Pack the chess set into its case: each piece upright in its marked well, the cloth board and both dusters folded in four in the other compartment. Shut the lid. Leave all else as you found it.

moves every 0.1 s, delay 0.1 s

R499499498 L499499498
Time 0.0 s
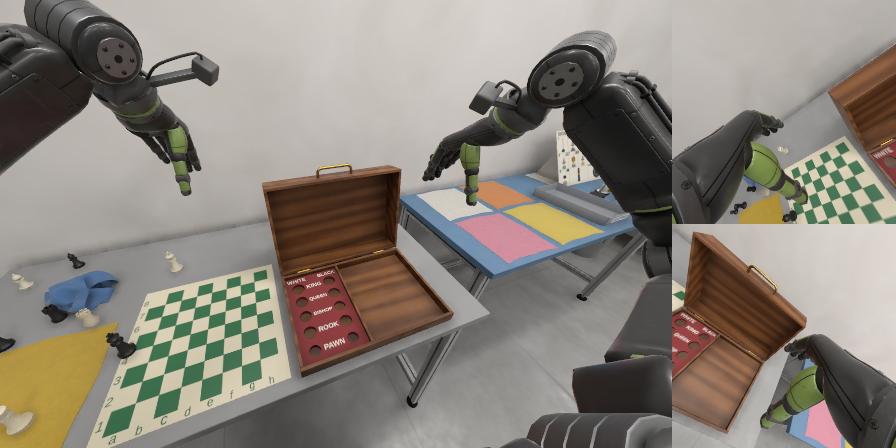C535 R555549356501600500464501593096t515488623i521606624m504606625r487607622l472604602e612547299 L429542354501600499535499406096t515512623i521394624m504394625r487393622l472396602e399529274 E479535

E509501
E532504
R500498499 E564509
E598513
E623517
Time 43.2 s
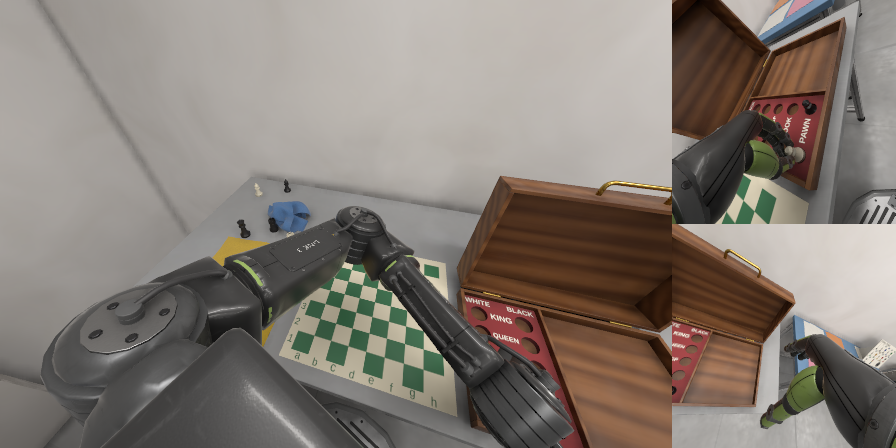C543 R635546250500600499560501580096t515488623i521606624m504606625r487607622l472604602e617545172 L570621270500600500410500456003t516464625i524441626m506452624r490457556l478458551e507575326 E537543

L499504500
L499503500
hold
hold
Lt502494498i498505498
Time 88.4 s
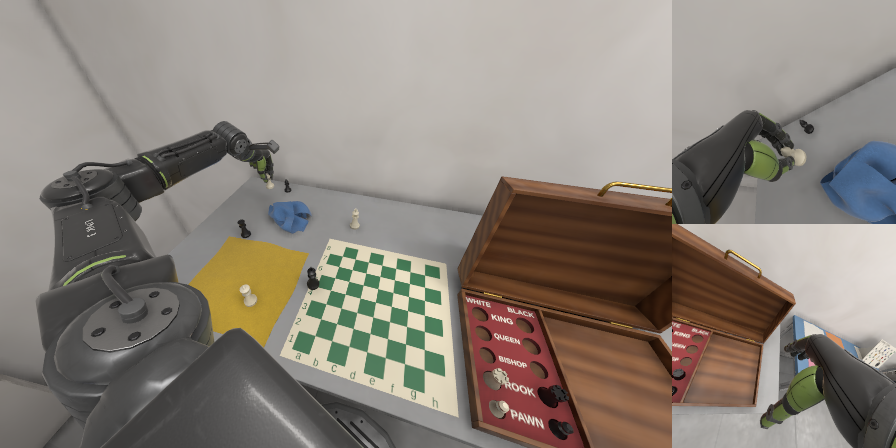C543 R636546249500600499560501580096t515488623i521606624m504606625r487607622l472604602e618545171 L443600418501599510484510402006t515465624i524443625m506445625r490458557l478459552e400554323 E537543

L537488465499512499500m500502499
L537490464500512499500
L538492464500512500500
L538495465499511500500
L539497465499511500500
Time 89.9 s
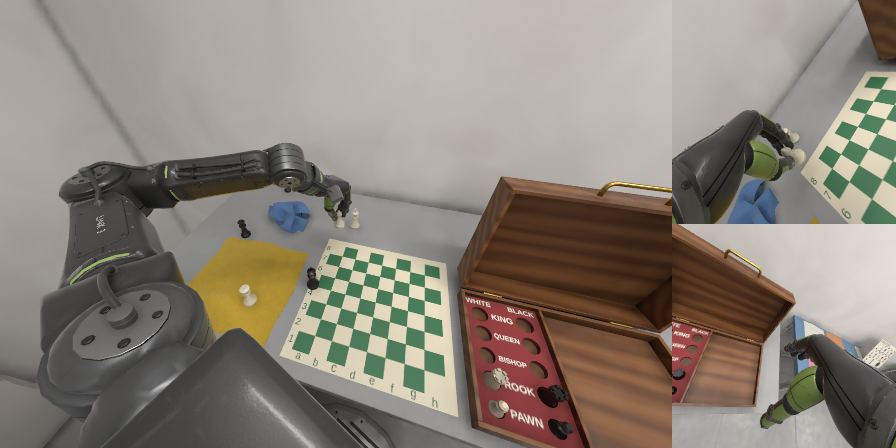C543 R635546249500600499560501580096t515488623i521606624m504606625r487607622l472604602e618545171 L504595361507600507429510430007t515465625i524443625m506445625r490457557l478458551e407554330 E537543

L538498465500512500500
L537498465500511500500r500500501l500500501
L537499465500511499500
L537499465500511499500e538502518
L535500467499509500500e540501517
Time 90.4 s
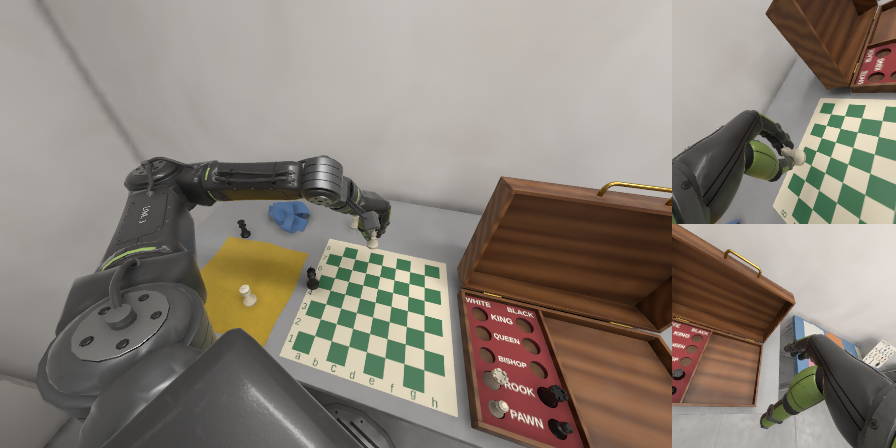C543 R635546249500600499560501580096t515488623i521606624m504606625r487607622l472604602e617545171 L524595342509599505416510447007t514466624i524443625m506445625r490458558l478459553e424557340 E537543

L533501468500508500500m500500501e541503515
L530504470500506500500e541506512
L528504471500504499500e540507509
L527504471500502499500e539506508
L526506471500502500500e543506505
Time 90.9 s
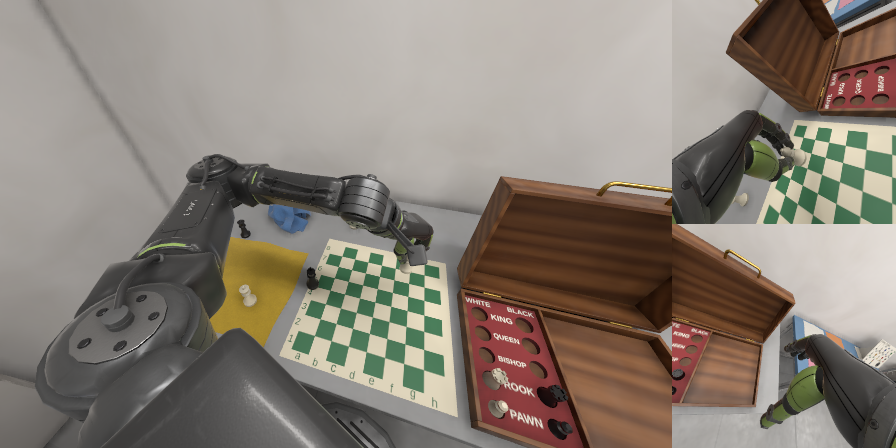C543 R635546249500600499560501580096t515488623i521606624m504606625r487607622l472604602e617545171 L541597326509599504411510455007t514465624i524443625m506445626r490458558l478459553e446560347 E537543

L527506472500503500500e542506503
L527506472e543506500
L526505472500502499500e543505497
L526505471500503499500e540506496
L526505472500503500500e541505493
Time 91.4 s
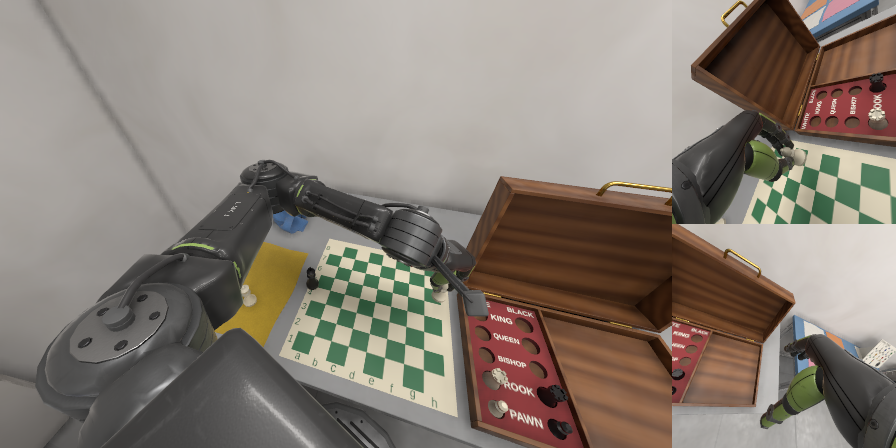C543 R635546249500600499560501580096t515488623i521606624m504606625r487607622l472604602e617545172 L556600311509599504409510459007t514465624i524443625m506445626r490458558l478459553e468563347 E537543

L526506472500503500500e540506491
L526505472500503499500e540503488
L527505471500503499500
L527504472
L525507473500502500500t502494499m500501499
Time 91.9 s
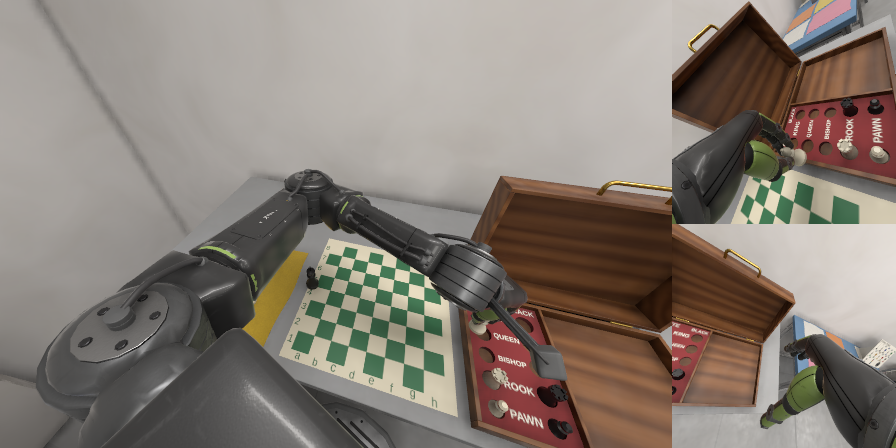C543 R635546249500600499560501580096t515488623i521606624m504606625r487607622l472604602e617545172 L571604296509600503407510464007t514465624i524443625m506445626r490458558l478459553e489565340 E537543

L517511481
L508516490500501499500
L502519496500501499500
L499520499
L499517500
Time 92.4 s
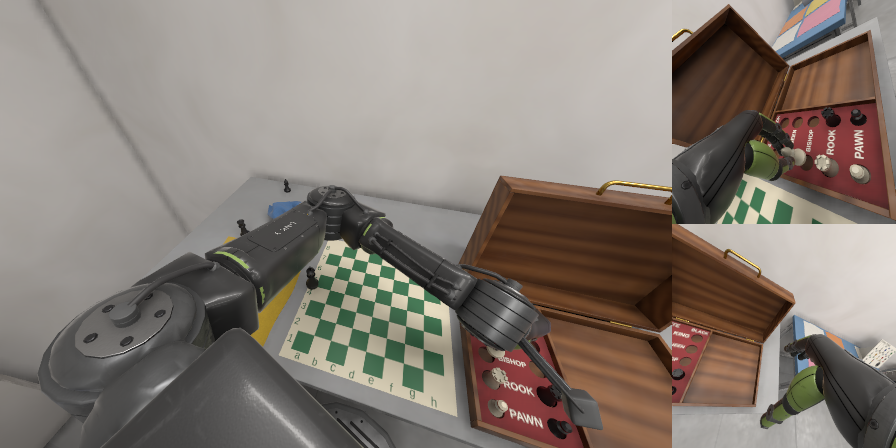C543 R635546250500600499560501580096t515488623i521606624m504606625r487607622l472604602e617545172 L576613290509600503407510466007t515466625i524443625m506445625r490458558l478459553e495571336 E537543

L499512500
L499506500
hold
hold
hold
hold
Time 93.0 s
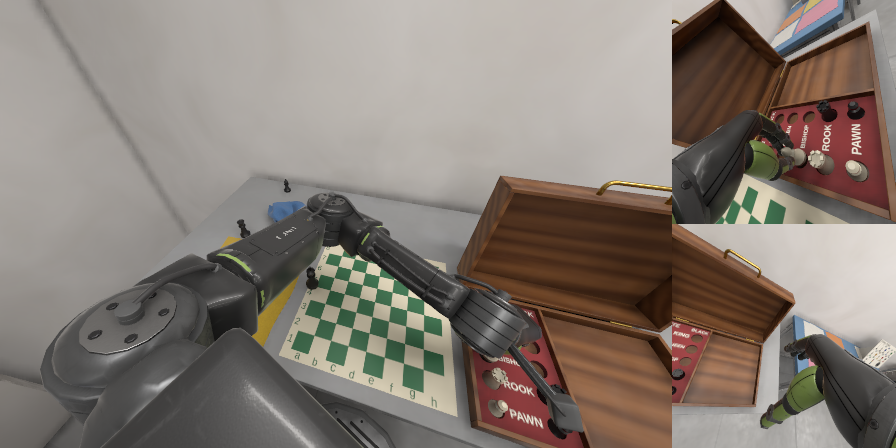C543 R635546249500600499560501580096t515488623i521606624m504606625r487607622l472604602e617545172 L576616290510599503407510466007t515466625i524443625m506445625r490458558l478459553e494573336 E537543

hold
L497499501
Le500496501
hold
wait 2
L500499500500500501500
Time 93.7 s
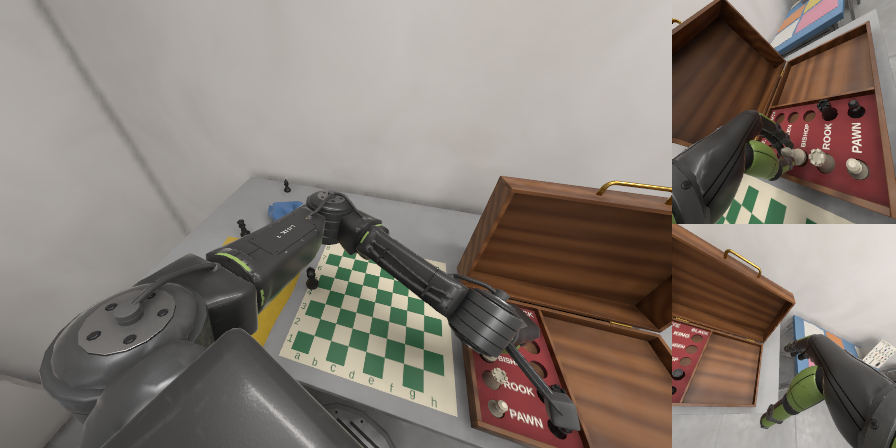C543 R635546250500600499560501580096t515488623i521606624m504606625r487607622l472604602e617545172 L576616291510599503407510466007t515466625i524443625m506445625r490458558l478459553e494572336 E537543

L500500500499500502500
L501501500499500504500
L501502500499500504500
L501503501499500503500
L500504500500500502500
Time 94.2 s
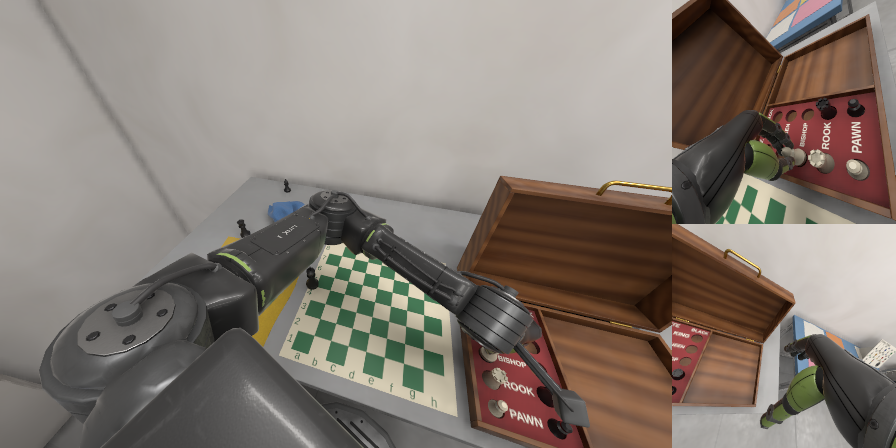C543 R635546249500600499560501580096t515488623i521606624m504606625r487607622l472604602e617545172 L577618291504600502406504466007t515466625i524443625m506445625r490458558l478459553e495572336 E537543

L499505500
L499505500
L499504500
L499502500
hold
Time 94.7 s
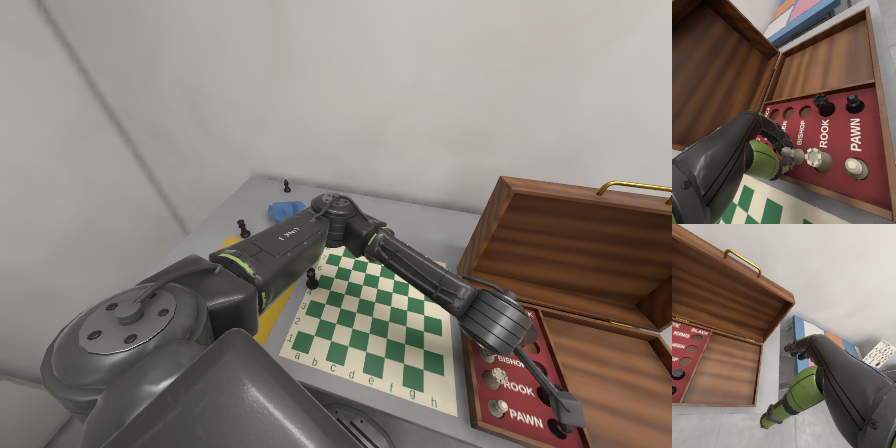C543 R635546249500600499560501580096t515488623i521606624m504606625r487607622l472604602e617545172 L577621291503600502406503466007t515466625i524443625m506445625r490458558l478459553e496573335 E537543

L498499500
hold
hold
Lt501496499i499504499
Lt500498500i500501500
Lt500501500i500499500m500499500
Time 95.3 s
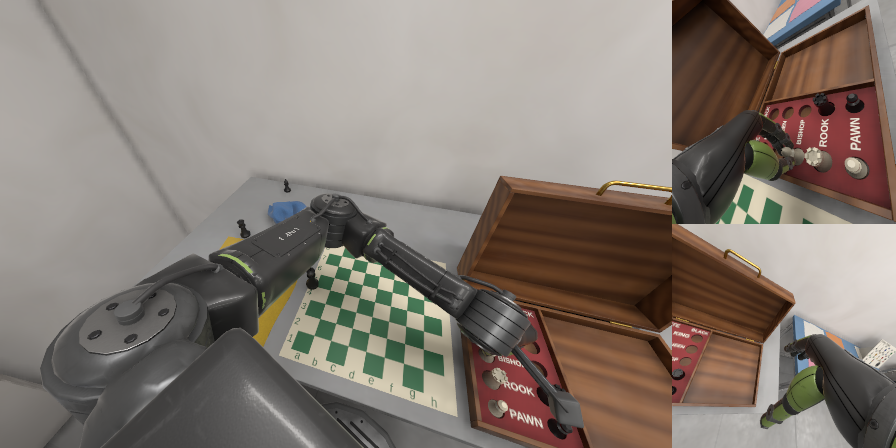C543 R635546249500600499560501580096t515488623i521606624m504606625r487607622l472604602e617545172 L577621291503600502406503466007t515466625i524442626m506445625r490458558l478459553e496573335 E537543

Lt500503500i500497500m500496500
Lt500505500i500495500m500494500
Lt500509499i500490499m500489500r500502503l500502502
Lt500505499i500494499m500492500r500501504l500501504
Li500497500r500500504
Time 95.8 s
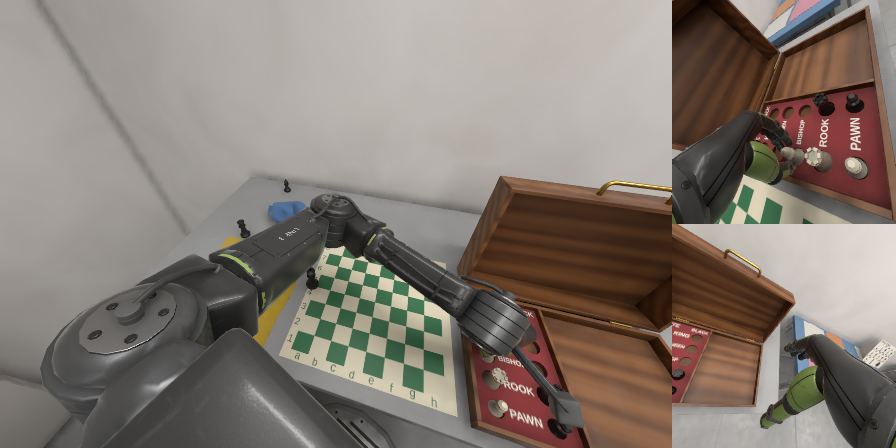C543 R635546249500600499560501580096t515488623i521606624m504606625r487607622l472604602e617545172 L577621291503600502406503466025t514474624i524433625m506434625r490459561l478460555e496573335 E537543

Lr500500503l500500503
hold
Lr500500502l501500502
Lr500500502
hold
L499498500r500501501l500501501
L499493500r500501501
L499487500
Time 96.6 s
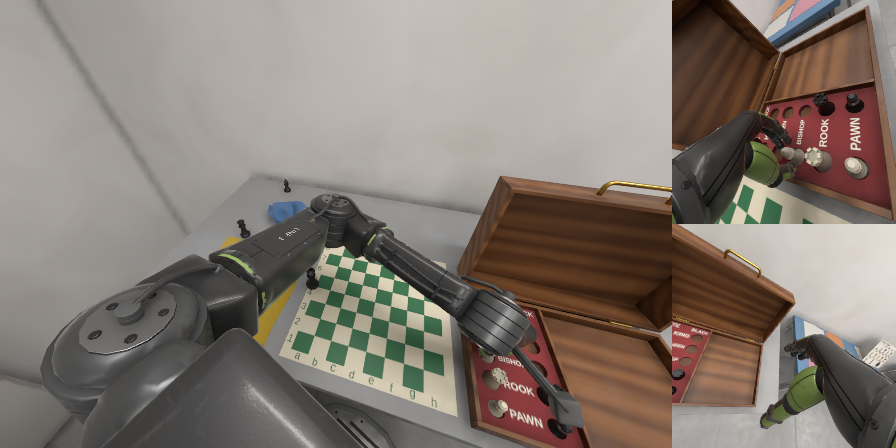C543 R635546249500600499560501580096t515488623i521606624m504606625r487607622l472604602e617545172 L577620291503600502406503466026t515474624i524433625m506433625r490459566l479461559e496573335 E537543

L499479499
L498474500
L493470505
L487469511e490479510
L479468518
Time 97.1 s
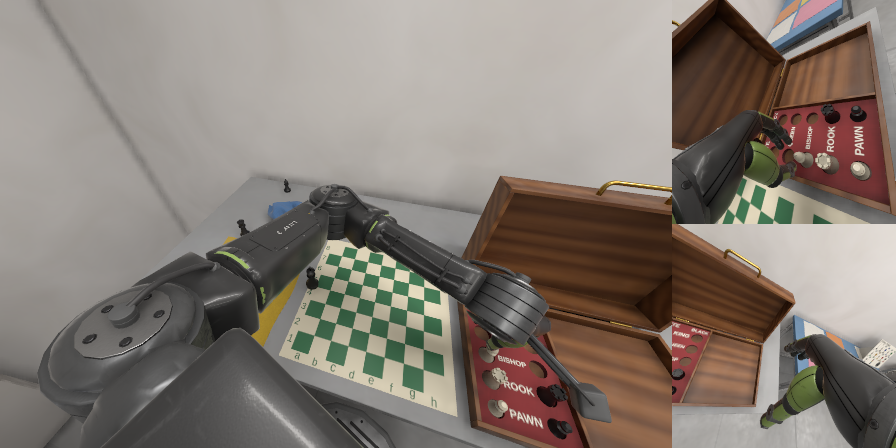C543 R635546250500600499560501580096t515488623i521606624m504606625r487607622l472604602e617545172 L575608292503600502406504466026t515474624i524433625m506433625r490460566l478461560e494565338 E537543

L472469525500499500500
L467480531499496501500
L465491535499493501500
L465497536499492501500
L465498537499492501500i500499500m500499500e454496510
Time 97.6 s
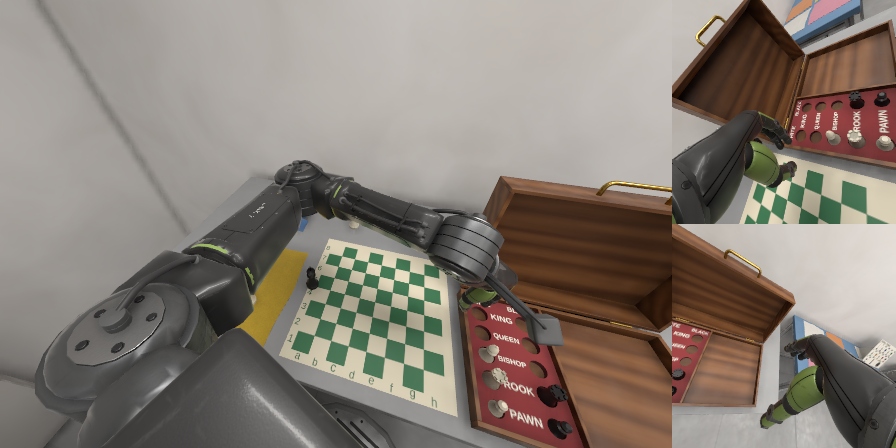C543 R635546249500600499560501580096t515488623i521606624m504606625r487607622l472604602e617545172 L560598308502600502409503459026t515474624i524433625m506433625r490460566l478461560e474561346 E537543

L464497537499492501500
L464497537500492501500t500501500
L464498537500491501500
L465497537500491501500
L465497537499492501500
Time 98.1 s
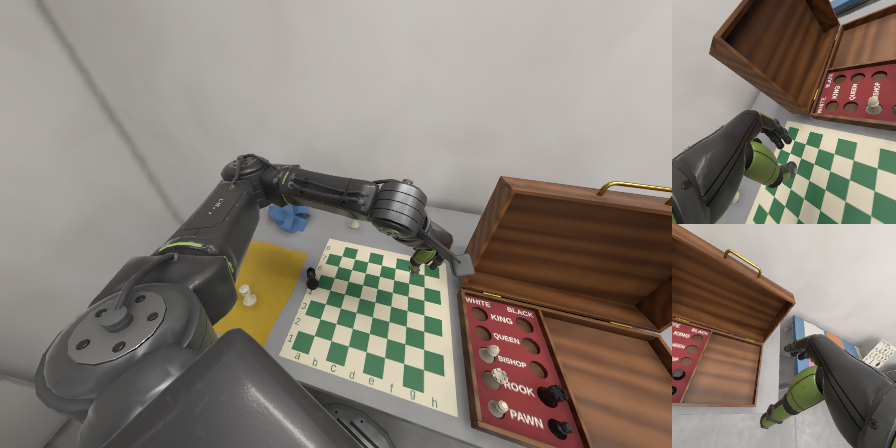C543 R635546249500600499560501580096t515488623i521606624m504606625r487607622l472604602e617545171 L541597328501600501416501445027t514474624i524432625m506432625r490460566l478461560e449559347 E537543

L464497537499492500500
L464497537500491500500e458494490
L464498536501490500500e461493488
L464499537501489500500
L464500537501489500500
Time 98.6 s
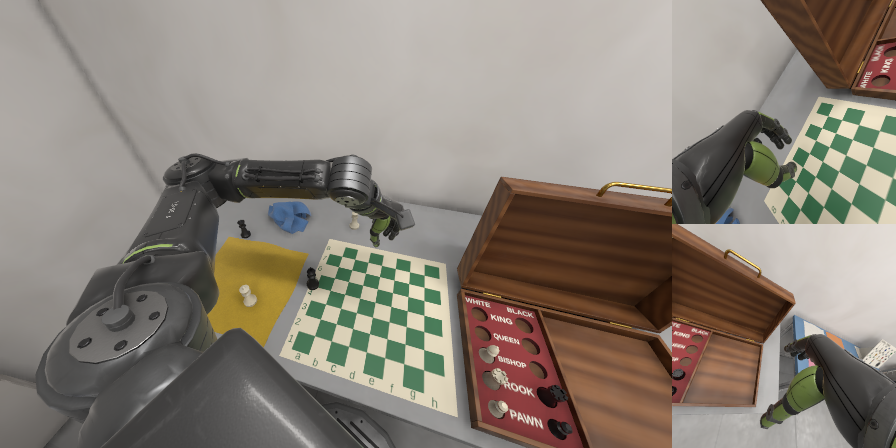C543 R635547249500600499560501580096t515488623i521606624m504606625r487607622l472604602e617545171 L523597348501600500427501432028t514475624i524432625m506432625r490460566l478461560e427558342 E537543

L465500537501488499500
L465500537501488499500
L465500537502488499500
L465500536502488500500
L465500536502488500500
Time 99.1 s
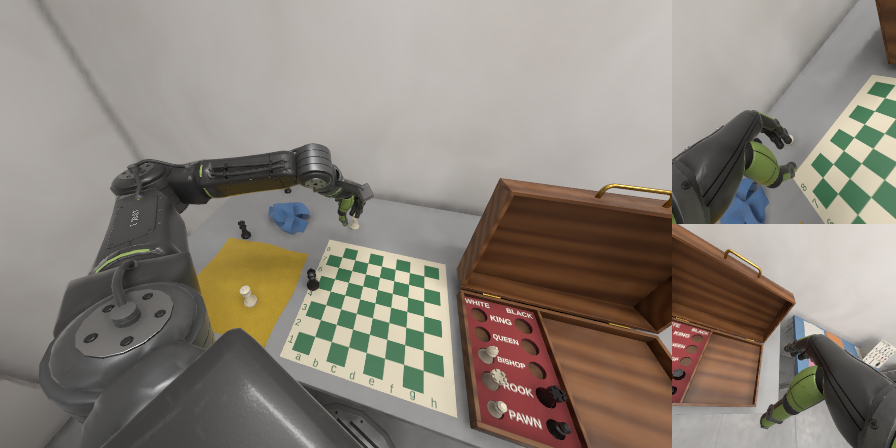C543 R635547249500600499560501580096t515488623i521606624m504606625r487607622l472604602e617545171 L504598368502600503443503418028t514475624i524432625m506432625r490460566l478461560e413557334 E537543

L465500537502488499500
L465500536501488499500
L465500536501488499500
L466500536502488499500
L466500537502488500500
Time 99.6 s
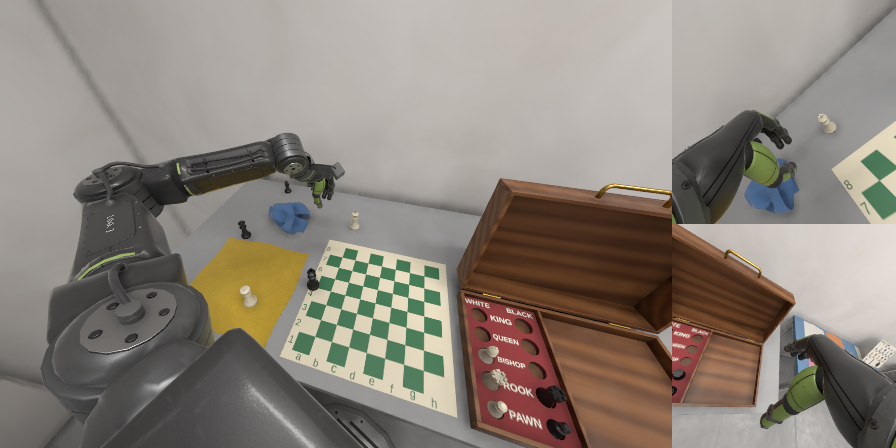C543 R635547249500600499560501580096t515488623i521606624m504606625r487607622l472604602e617545171 L486598388502600505463506407028t514475624i524432625m506432625r490460566l478461560e406556329 E537543

L466500537502488500500
L467501537502488499500
L471503537502488499500
L476505537502488500500
L479506538502489501500
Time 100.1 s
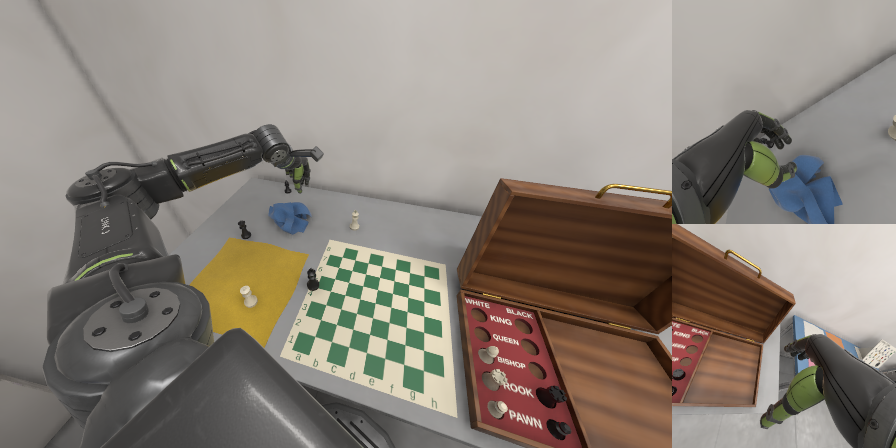C543 R635547249500600499560501580096t515488623i521606624m504606625r487607622l472604602e618545171 L469599409502600508485508402028t514475624i524432625m506432625r490460566l478461560e408557330 E537543

L479505538502489501500
L479505538502488500500e516502512
L479506538503488500500
L479505538503488500500
L479505538502488500500
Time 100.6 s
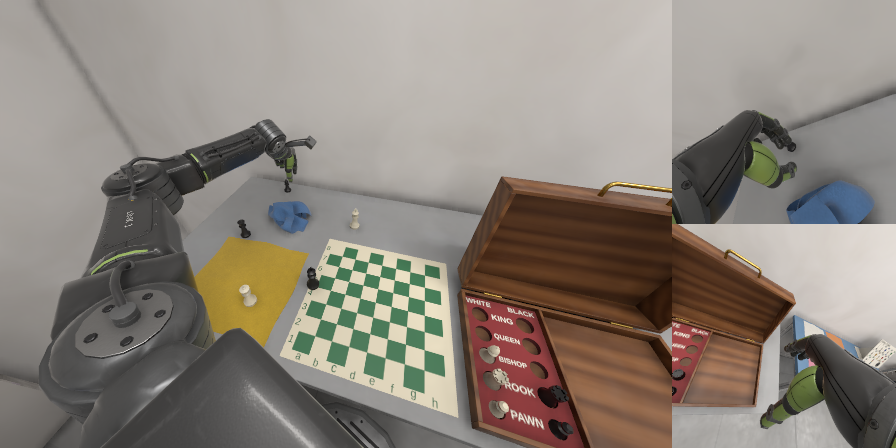C543 R636546249500600499560501580096t515488623i521606624m504606625r487607622l472604602e618545171 L457602429499599511506511401028t514475624i524432625m506432625r490460566l478461560e417558337 E537543

L479506538502489500500
L480507536503490501500
L487513523502493501500
L495520509
L499519501
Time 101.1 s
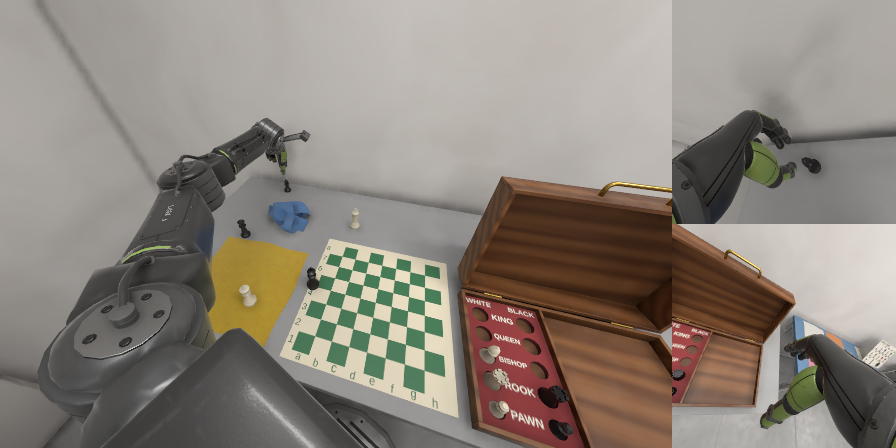C543 R635546249500600499560501580096t515488623i521606624m504606625r487607622l472604602e618545171 L448608446497599512522513403028t514475624i524432625m506432625r490460566l478461560e432561343 E537543

L500514499
L501507499501499500500
hold
hold
hold
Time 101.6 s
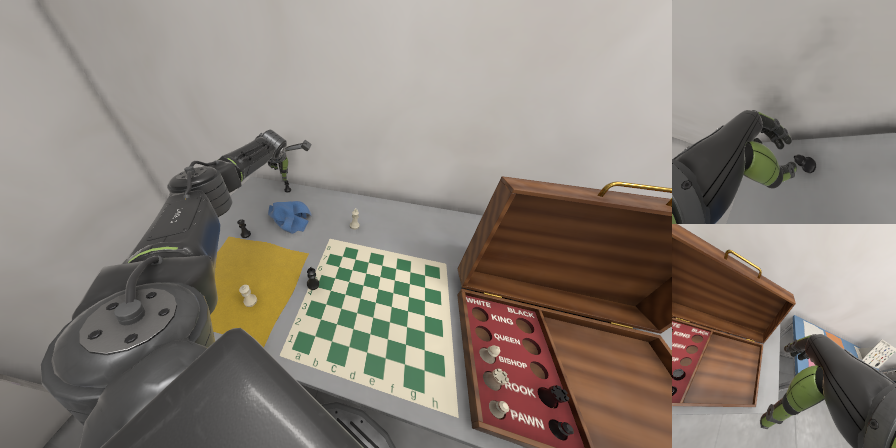C543 R635546249500600499560501580096t515488623i521606624m504606625r487607622l472604602e618545171 L448614446497599514523514404028t514475624i524432625m506432625r490460566l478461560e432563343 E537543

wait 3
L500498498
hold
hold
L500499499
hold
L501500499
